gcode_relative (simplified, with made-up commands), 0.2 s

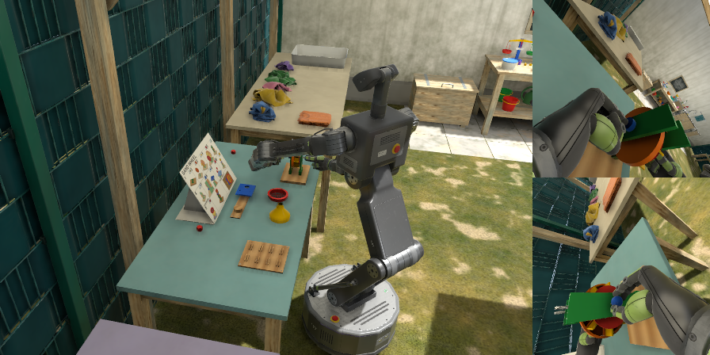R 455 7 113, 74 67 3, 59 -63 -50, 14, tips 16 28 125, 24 57 126, 6 58 125, -10 43 56, -22 42 51. L 533 95 113, -35 -93 -11, -92 32 23, 0, tips 21 -44 80, 17 -48 124, 6 -44 75, -10 -40 67, -22 -38 60. Base. Camera -1195 1392 1282, 71 -48 -52, -55 -84 2

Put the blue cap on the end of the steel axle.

T1 G91 G1 X0.9 Y0.8 Z-0.5 A-0.1 B0.1 C0.5 S0.4
T2 G91 G1 X-0.3 Y-0.2 Z-0.1
